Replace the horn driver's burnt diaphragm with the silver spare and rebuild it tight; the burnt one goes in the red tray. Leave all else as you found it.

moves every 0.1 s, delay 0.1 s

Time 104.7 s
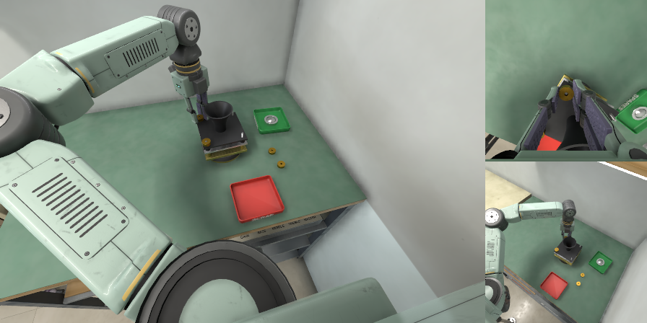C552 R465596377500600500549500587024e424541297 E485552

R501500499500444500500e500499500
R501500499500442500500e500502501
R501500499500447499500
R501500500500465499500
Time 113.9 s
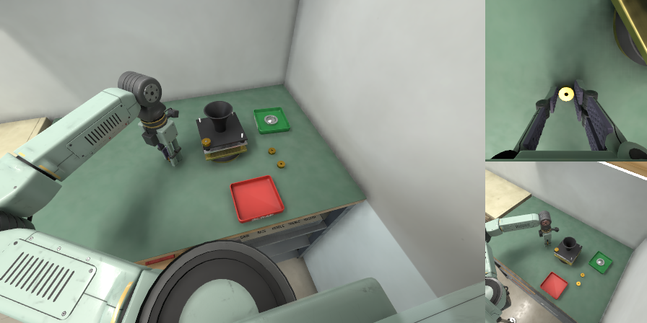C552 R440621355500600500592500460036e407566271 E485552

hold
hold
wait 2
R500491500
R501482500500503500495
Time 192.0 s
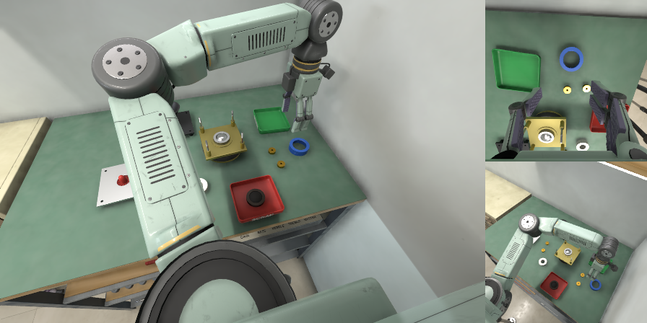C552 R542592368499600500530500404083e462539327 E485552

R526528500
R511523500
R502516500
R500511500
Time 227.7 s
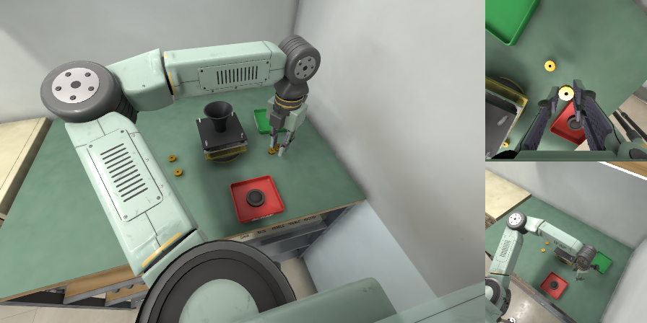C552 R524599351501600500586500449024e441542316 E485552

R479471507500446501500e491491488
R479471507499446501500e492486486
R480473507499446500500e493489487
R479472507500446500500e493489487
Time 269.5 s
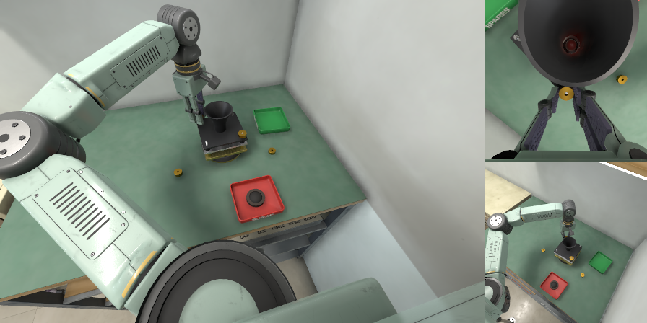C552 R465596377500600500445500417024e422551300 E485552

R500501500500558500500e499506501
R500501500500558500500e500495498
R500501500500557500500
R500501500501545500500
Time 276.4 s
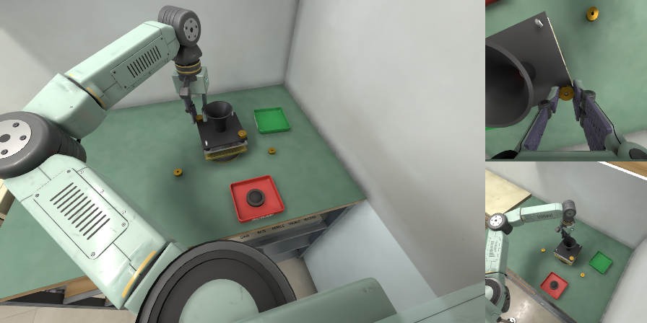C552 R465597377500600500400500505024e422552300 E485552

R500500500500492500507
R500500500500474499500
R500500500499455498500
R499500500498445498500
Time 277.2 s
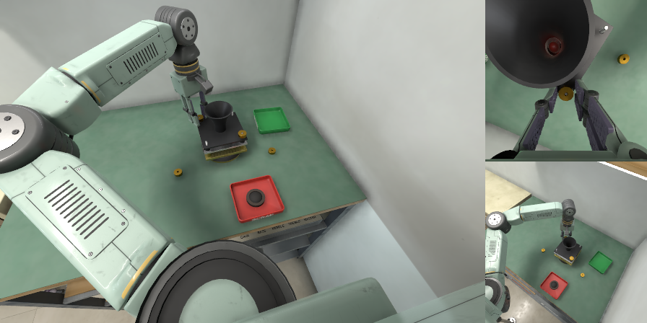C552 R465597377504600498447500415031e423546298 E485552

R500500500498444501500
R500499500498443501500
R500500500497443501500
R500500500497443501500e501498500
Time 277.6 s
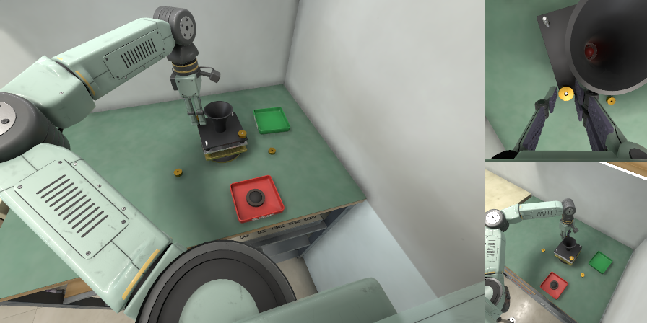C552 R465597377504600498524497403031e424541297 E485552

R500500500498443501500
R500500500498444501500e498504500
R500499500498444501500
R500500500497444501500e501499501
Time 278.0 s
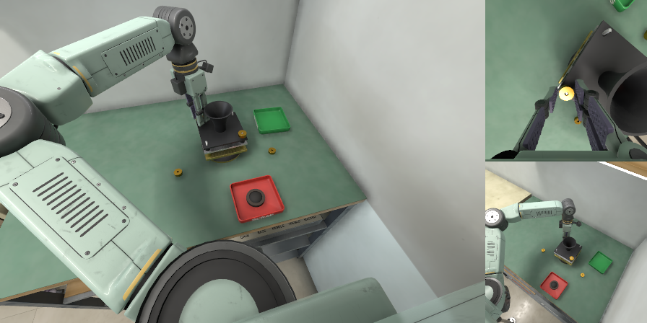C552 R465597377505600498587495451031e424541297 E485552

R500500500497443501500e500502501
R501500500497444501500
R500500500497443502500e499503501
R500500500498443502500
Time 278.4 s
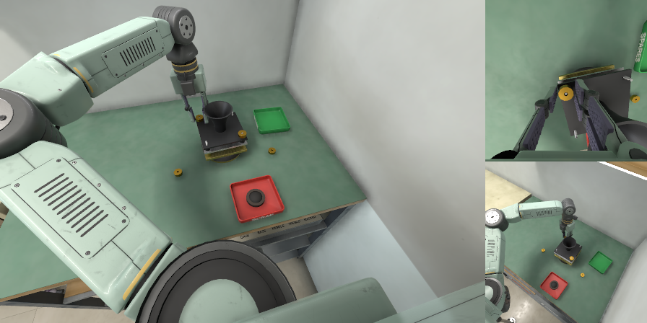C552 R465597377505600497595496530031e424541297 E485552

R500501500498445501500e500498499
R500500500498444502500e500501500
R500500500498443502500e500502501
R500500500499443503500e499504501
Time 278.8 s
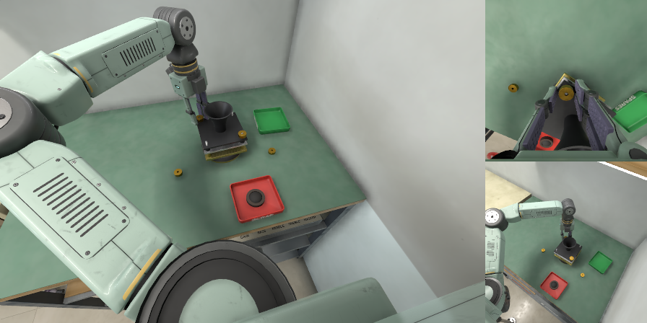C552 R465597377504600498544500590031e424541297 E485552

R500500500500444503500
R501500500500444503500e500501500
R500500499500447502484
R500500499500464501500e500499499
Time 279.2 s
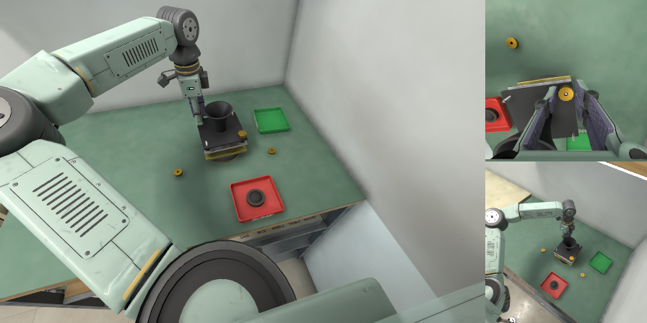C552 R465597377501600500466500594031e424540297 E485552

R500500499500486500500
R501500500500518500500
R500500500500543500500
R500500500500555500500
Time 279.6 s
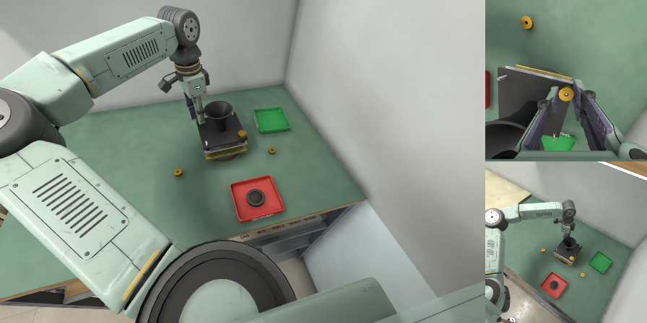C552 R465597377500600500462500593024e424542297 E485552

R500500500500558500500
R500500500500558500500
R500500500500558500500
R500500500500558500500
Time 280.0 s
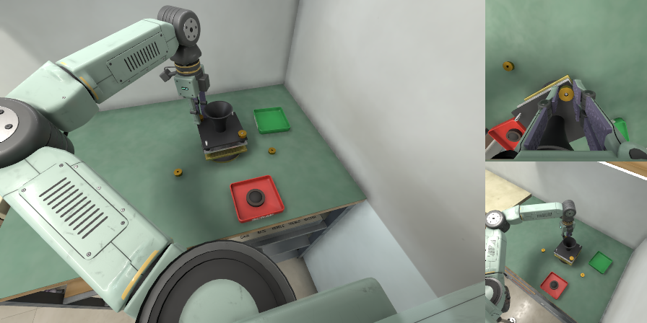C552 R465597377500600500542500591024e422547298 E485552

R500500500500558500500
R500500500500558500500e497514502
R500500500500557500500
R500500500500557500500
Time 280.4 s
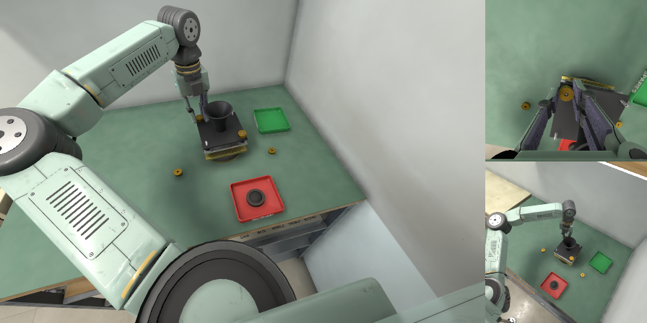C552 R465597377500600500595500531024e422552299 E485552

R500500500500558500500e500496498
R500500500500557500500
R500500500500558500500
R500500500500558500500e499504500
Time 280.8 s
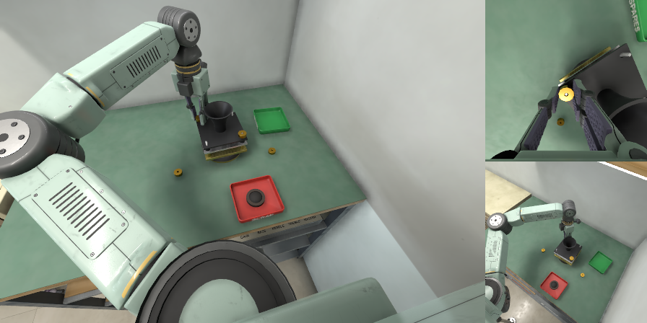C552 R465597377500600500587500450024e422553300 E485552

R500500500500556500500e501494499
R499500500500557500500
R499500500500557500500
R499500500500558500500e500504502
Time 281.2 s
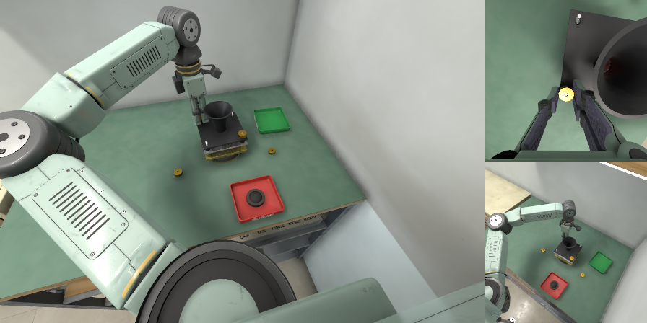C552 R465597377500600500524500403024e421553300 E485552

R500500500500558500500e501494499
R500500500500558500500
R499500500500557500500
R499500500500557500500
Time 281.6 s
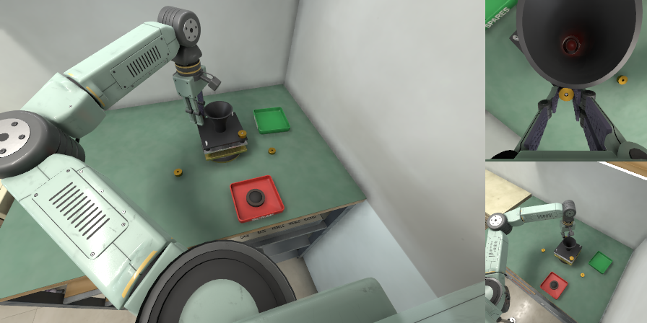C552 R465597377500600500453500412024e422552300 E485552

R500500500501558500500e501495500
R500500501501557500500
R500500501501553500500
R500500501500534500500e500503501
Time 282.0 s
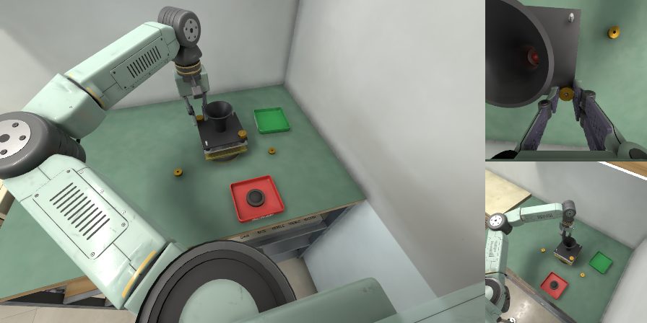C552 R465597377500600500401500484024e421553300 E485552

R500500501500514500500
hold
hold
R500500501501497500510
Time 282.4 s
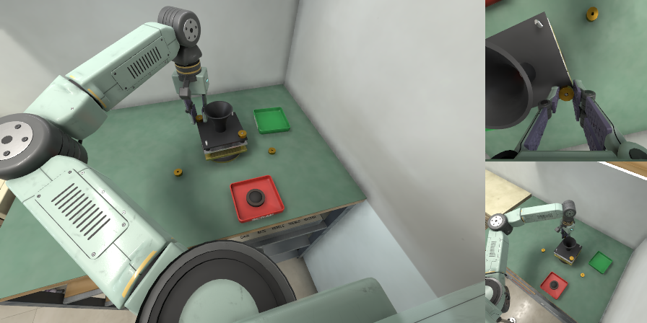C552 R465597377500600500400500506024e422553300 E485552

R500500501501491500507
R500500501500474499500
R500499500499455498500
R499499500498446498500
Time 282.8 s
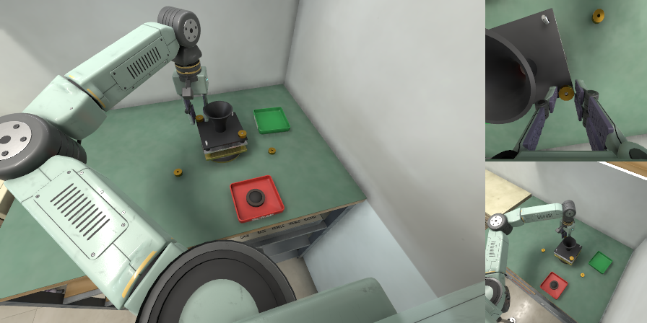C552 R465597377501600500402501481031e422552299 E485552

R499500500497443499500
R500500500497443499500
R500500500497444499500
R500500500497444500500
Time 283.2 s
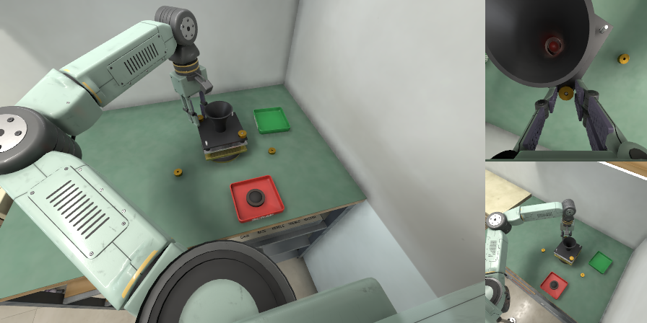C552 R465597377504600498447500415031e422548298 E485552

R500500500498444501500
R500500500498443501500e503483495
R499500500498443501500
R500500500497444501500e502493498
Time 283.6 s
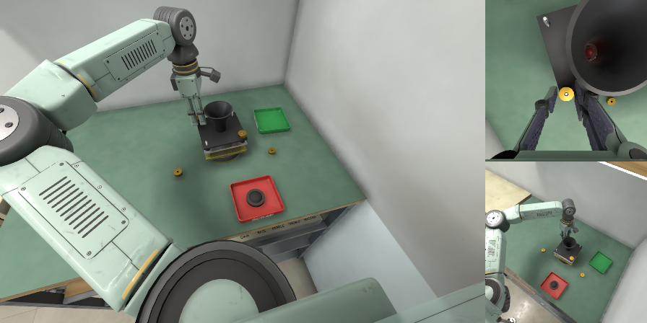C552 R465597377504600498524497403031e424542297 E485552

R501500500497443501500e500500500
R501500500498444501500
R500500500498444501500e500500500
R500500500497444501500e500501500
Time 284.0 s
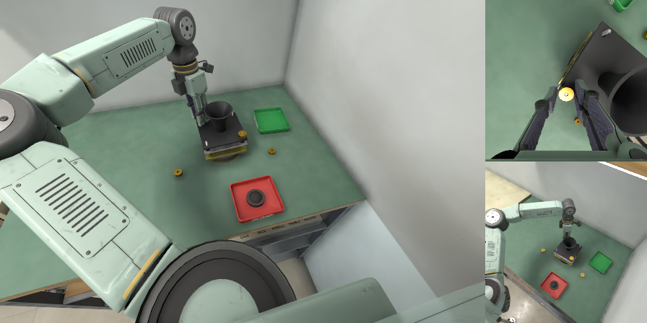C552 R465597377505600498587495451031e424541297 E485552

R500500500497443501500e499504501
R500499500497443502500e500501501
R500500500497443502500
R500500500497443501500e500500500
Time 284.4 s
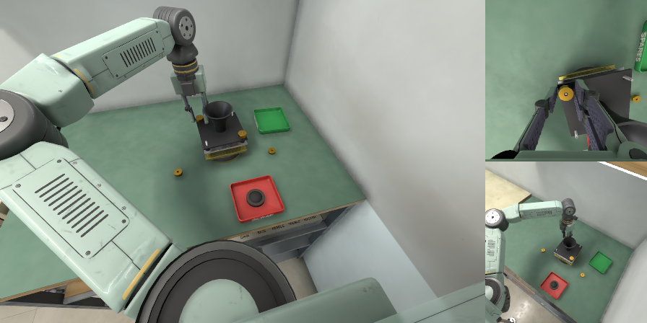C552 R465597377504600498596496529031e424541297 E485552

R500500500498443501500e499500499
R499500500498444502500e499502499
R500500500498442503500e500500500
R501500500499442503500e501498500
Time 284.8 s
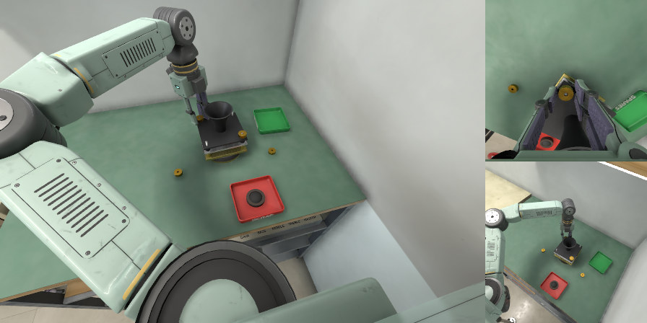C552 R464597377504600498545500590031e424541297 E485552

R501500499500444503500e499501499
R500500499500443503500
R500500500500447502484
R500500500500464501500
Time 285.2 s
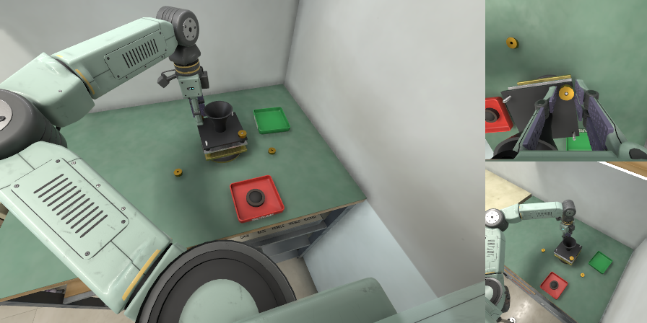C552 R465597377501600500465501594031e425539296 E485552

R501500500500487500500
R500500500500517500500
R500500500500543500500
R500500500500555500500
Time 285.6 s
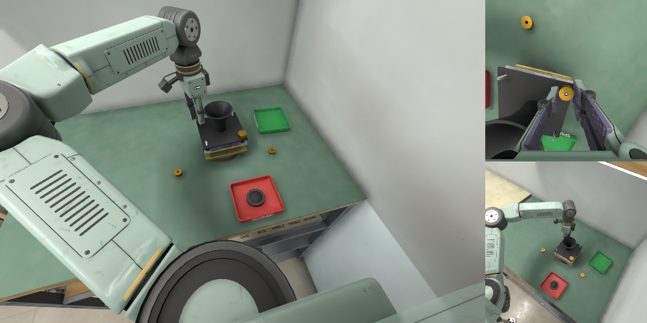C552 R465597377500600500463500593024e424539297 E485552

R500500500501557500500
R500500500500558500500
R500500500500558500500e495517503
R500500500500558500500
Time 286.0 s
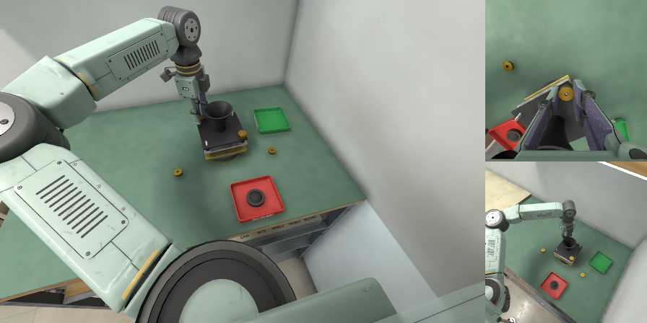C552 R465597377500600500541500591024e423545298 E485552

R500500500500558500500
R500500500500558500500
R500500500500557500500
R500500500500558500500
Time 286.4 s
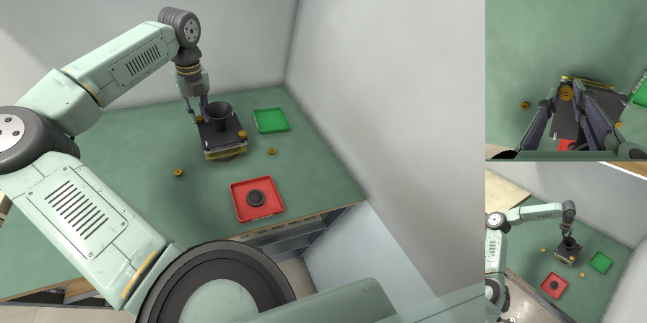C552 R465597377500600500591500541024e422549299 E485552

R500500500500557500500
R500500500500558500500e500503501
R500500500500558500500e501497500
R500500500500557500500
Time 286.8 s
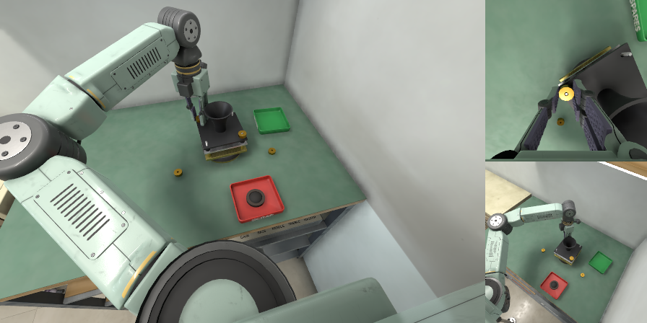C552 R465597377500600500592500460024e422552299 E485552

R500500500500558500500
R500500500500558500500e500499500
R500500500500557500500e501493499
R500500500500558500500
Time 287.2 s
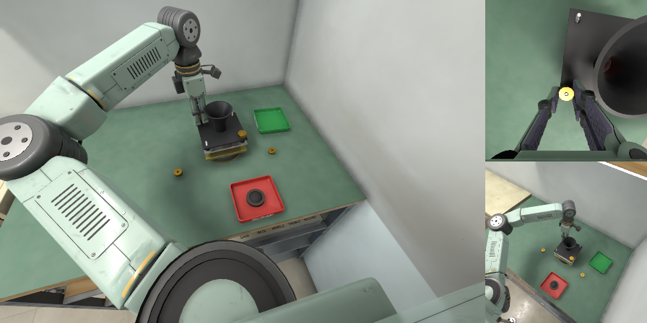C552 R465597377500600500524500403024e422552299 E485552

R500500500500558500500
R500500500500557500500e500505502
R500500500500558500500e501495499
R500500500500557500500
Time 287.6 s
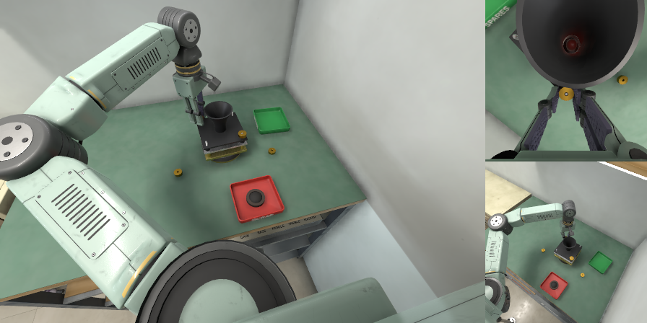C552 R465597377500600500444500417024e422552300 E485552

R500500500500557500500
R500500500500558500500
R500500500500555500500
R500500500500535500500
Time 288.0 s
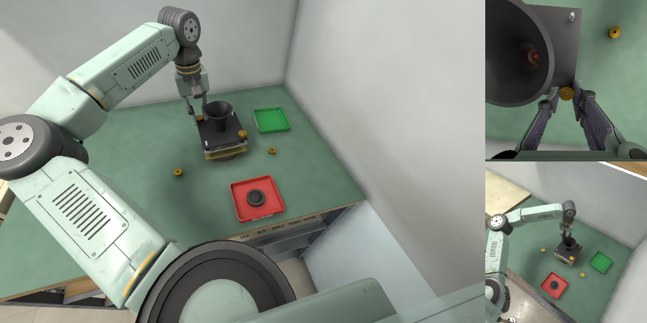C552 R465597377500600500401500483024e421555300 E485552

hold
hold
R500500500500500500500
R500500500500500500510
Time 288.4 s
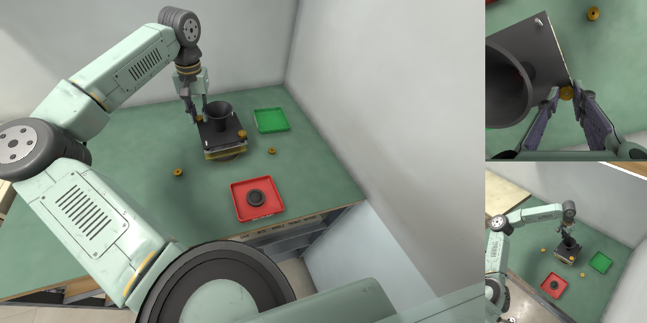C552 R465597377500600500400500505024e421555301 E485552

R500500500500498500507
R500500500500492500500
R500500500500474499500
R500500500499456499500
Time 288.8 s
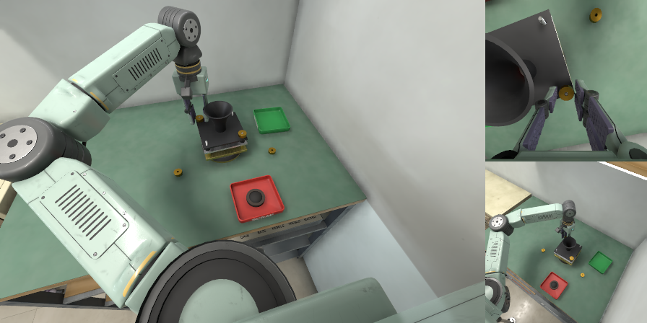C552 R465597377501600500401501489031e421555300 E485552

R499500500498446498500
R499500500498443498500
R499500500497442499500
R500500500497444499500
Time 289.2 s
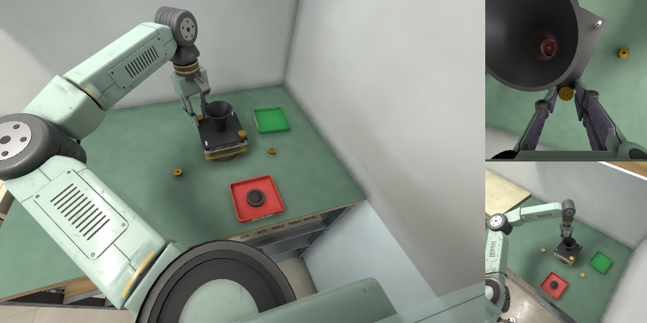C552 R465597377503600499430501428031e421553299 E485552

R500500500497443500500
R500500500498443501500
R500499500498443501500
R500499500498444501500e503484496
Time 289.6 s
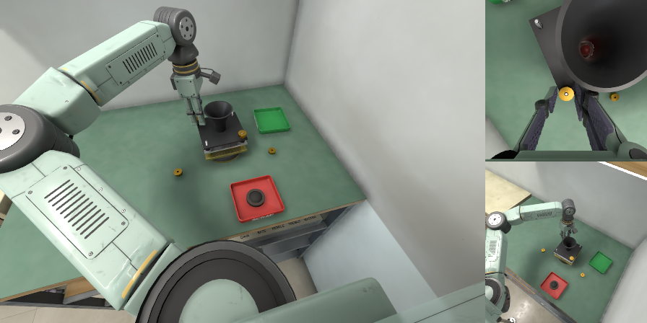C552 R465597377504600498514497401031e422547298 E485552

R500500500497444501500
R500500500497443501500
R500500500497443501500
R500500500498443501500e500497499
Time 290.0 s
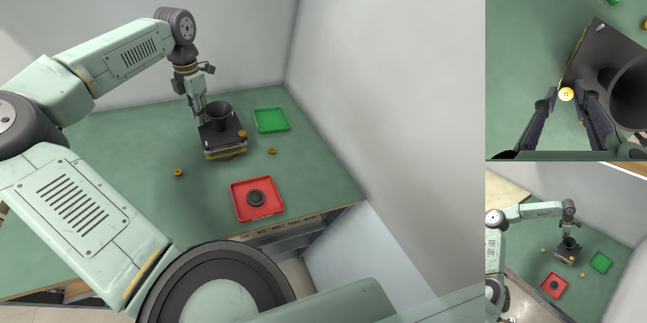C552 R465597377505600497582495443031e424541297 E485552

R500500500498444501500
R500500500497443501500e498505500
R500499500497443502500e500502501
R500500500497445502500
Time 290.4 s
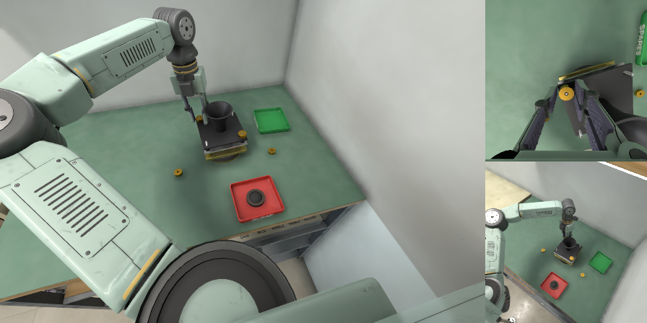C552 R465597377505600498598496520031e424542297 E485552

R500500500498444502500e500500500
R500500500498443501500
R500501500498442501500e498505500
R500500500498443502500e500500500
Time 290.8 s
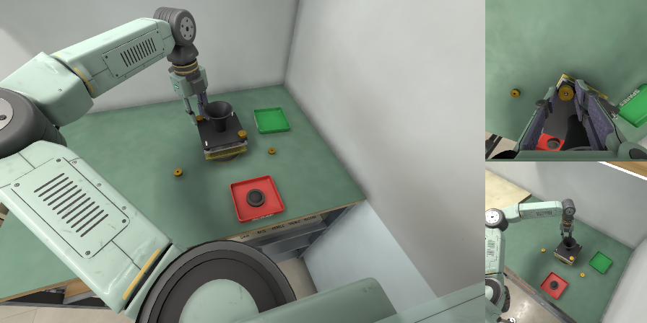C552 R465597377504600498553499585031e424541297 E485552

R501500500499444503500e500501500
R500500500500443503500e500499500
R501500500500444503500
R500500499500446502484
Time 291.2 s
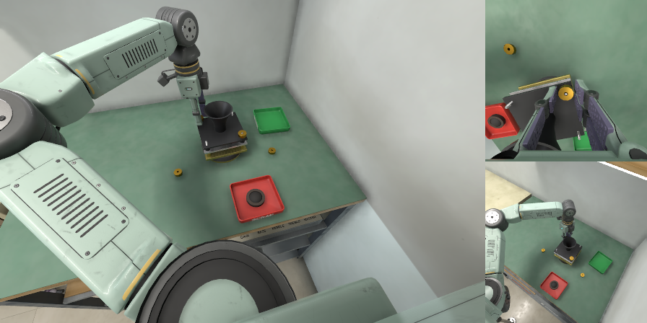C552 R465597377501600500475501597031e424540297 E485552

R501500499500464501500
R500500499500486500500
R500500500500517500500
R500500500500541500500
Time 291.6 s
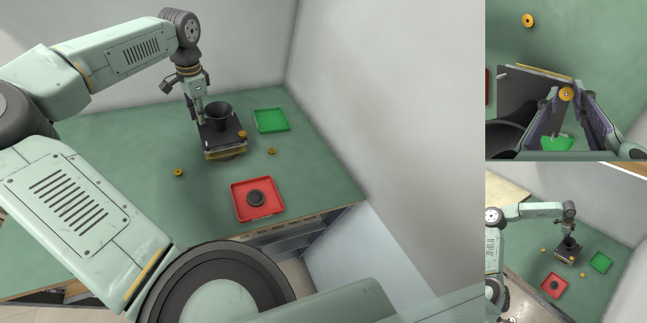C552 R465597377500600500448500586024e425537296 E485552

R500500500500552500500
R500500500500554500500e495516503
R500500500500555500500
R500500500500555500500
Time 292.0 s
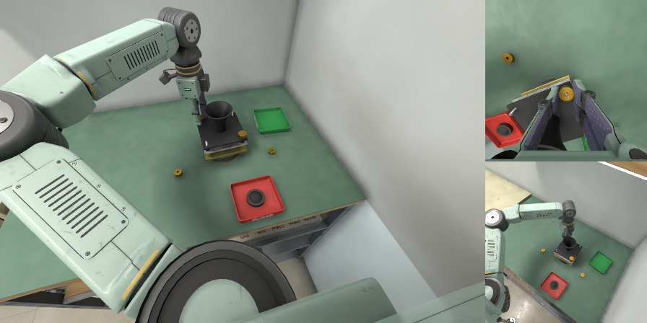C552 R465597377500600500528500596024e423544297 E485552

R500500500500556500500
R500500500500555500500
R500500500500555500500
R500500500500555500500
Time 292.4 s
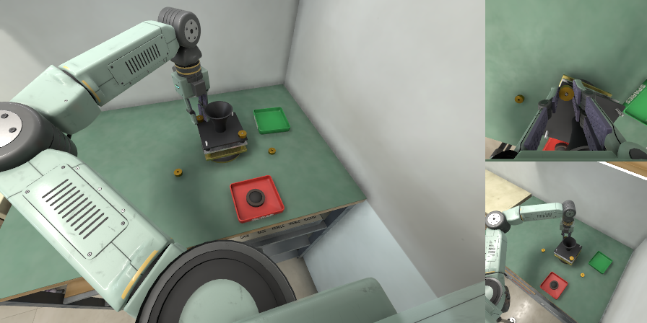C552 R465597377500600500588500548024e422548298 E485552

R500500500500555500500
R500500500500554500500
R500500500500555500500
R500500500500555500500
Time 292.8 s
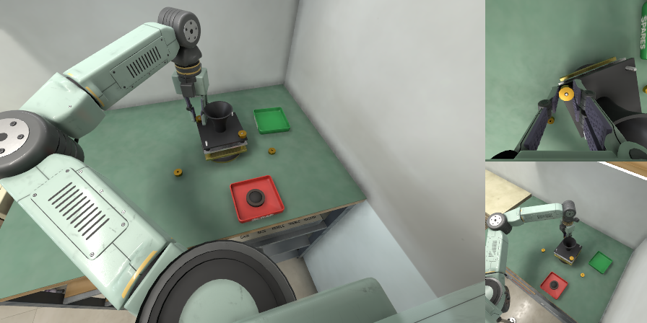C552 R465597377500600500596500471024e422552299 E485552

R500500500500554500500e500498499
R500500500500555500500
R500500500500555500500
R500500500500555500500
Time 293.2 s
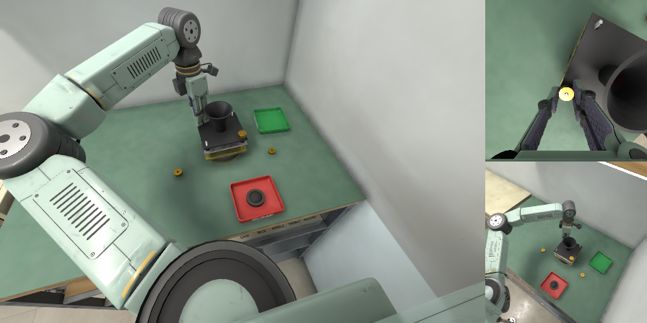C552 R465597377500600500549500413024e421553300 E485552

R500500500500556500500e501494499
R500500500500555500500
R500500500500555500500
R500499500500555500500
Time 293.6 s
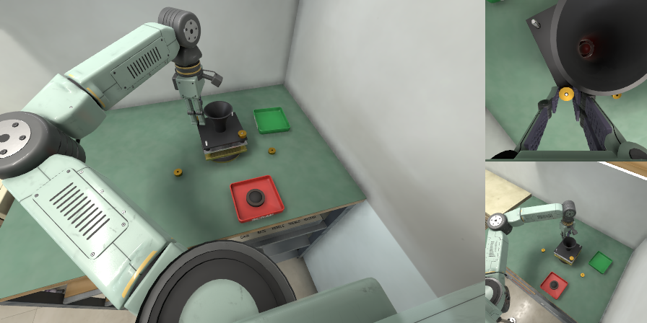C552 R465597377500600500472500404024e422553300 E485552

R500499500500555500500e500497499
R500500500500556500500e501492498
R500499500501556500500
R500499500500553500500
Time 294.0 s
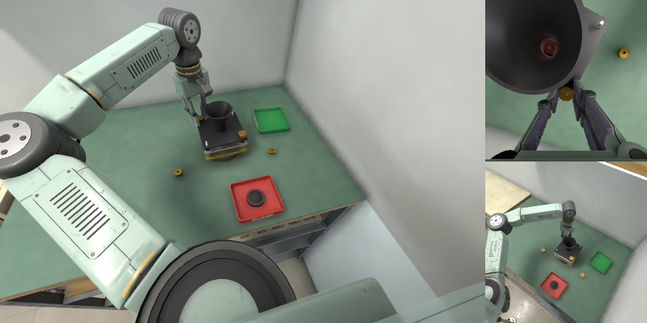C552 R465597377500600500418500442024e422552300 E485552

R499499501500535500500
R500499500
hold
hold
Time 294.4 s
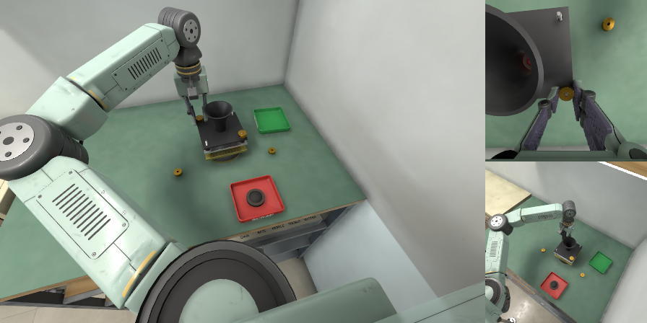C552 R465597377500600500402500479024e422553300 E485552

hold
hold
R500498500
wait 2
R500498500500515500500
R500498500500527500500
R500498500501522500500
hold
